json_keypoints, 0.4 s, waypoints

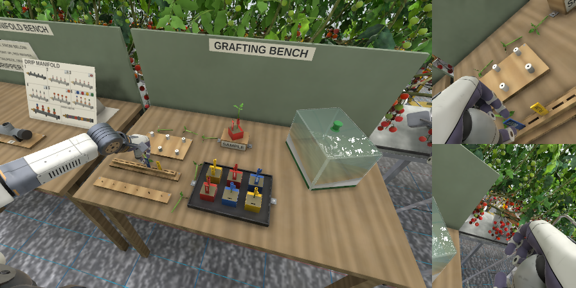R 549 -376 344, 35 -19 -92, 81 -43 40, 16, tips 17 25 107, 17 69 108, 6 43 74, -10 40 66, -22 39 60. L 549 412 83, 0 0 -100, -100 0 0, 6, tips 15 -32 125, 15 -62 126, 7 -43 74, -10 -40 66, -21 -39 59. Base. Head 15 45. Camera 129 21 665, 68 18 -71, 26 -97 0
{"right": {"points": [507.7, -352.9, 453.9, 535.0, -368.0, 336.7, 563.9, -383.6, 350.9], "thumb": [17.2, 25.2, 106.7], "index": [17.0, 68.6, 108.1], "middle": [6.0, 43.4, 73.8], "ring": [-10.0, 40.4, 66.2], "little": [-21.7, 39.1, 59.8]}, "left": {"points": [548.8, 411.6, 203.1, 536.5, 411.6, 83.1, 562.1, 411.6, 83.2], "thumb": [15.3, -31.9, 124.7], "index": [15.3, -61.6, 125.8], "middle": [6.6, -43.3, 73.9], "ring": [-9.7, -40.0, 65.9], "little": [-21.1, -39.3, 59.2]}, "base": [0.0, 0.0, 0.000], "head": [0.258, 0.784]}

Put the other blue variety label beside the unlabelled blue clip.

{"right": {"points": [507.7, -352.9, 454.0, 534.9, -368.0, 336.7, 564.0, -383.6, 351.0], "thumb": [17.1, 25.3, 106.7], "index": [16.7, 68.3, 108.0], "middle": [6.0, 43.4, 73.9], "ring": [-10.0, 40.4, 66.3], "little": [-21.4, 39.1, 59.8]}, "left": {"points": [548.9, 411.6, 203.4, 539.4, 411.6, 83.4, 559.4, 411.6, 83.4], "thumb": [15.4, -41.9, 123.8], "index": [17.0, -50.5, 125.1], "ring": [-9.8, -39.9, 65.9], "little": [-20.9, -39.4, 59.2]}, "base": [0.0, 0.1, 0.000]}
